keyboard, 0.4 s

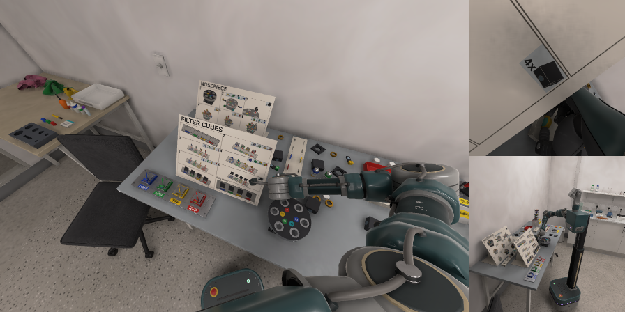R 217 667 333, 24 97 -9, 38 0 93, 11, tips 17 28 107, 18 63 108, 6 44 75, -10 40 66, -21 39 60. Base. Head -14 51. Camera 679, 0 78 63, 100 0 0

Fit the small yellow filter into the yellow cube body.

> x11 thumb 1 4 -1 index 1 -3 -2 middle 0 0 -4 ring 0 0 -4 little 1 1 -4
